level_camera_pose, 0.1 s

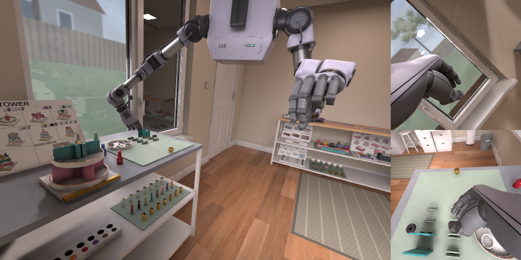R -334 282 1094, 20 77 60, 66 35 -66, 18, tips 15 30 124, 22 64 125, 5 64 125, -11 40 66, -27 38 60. L 221 54 366, -33 82 -47, 69 54 48, 15, tips 15 -32 125, 22 -62 125, 5 -62 126, -11 -40 66, -27 -38 59. Base. Camera 390, 2 24 97, 100 -8 0
R416571524520577560566535434018t500500500i500500500m500500500r500500500l500500500 L555513342467582453569554548015t500500500i500500500m500500500r500500500l500500500 B500500500

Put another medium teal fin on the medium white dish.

R418572532518583552575523438018i500501500 L555513342468582453569554548014i501499500r500499500
